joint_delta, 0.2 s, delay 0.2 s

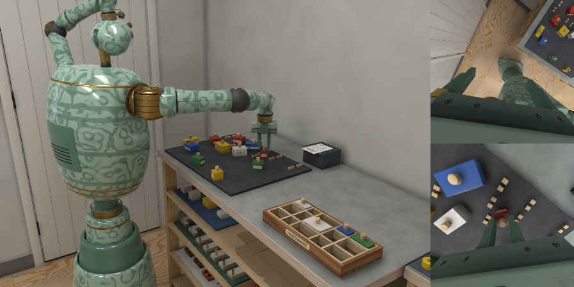R joints 95 39 -105 57 124 -91 15, 601 -363 63, 0 -1 -100, 49 -87 1, 26. L joints 168 51 -105 110 -94 142 -172, 287 240 485, 10 0 -100, 0 -100 0, 110. Torso joints 335. Base. Camera -788 -1243 680, 72 60 -34, 64 -77 -1

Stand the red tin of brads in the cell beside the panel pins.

R501500500500501498501474 B500500500
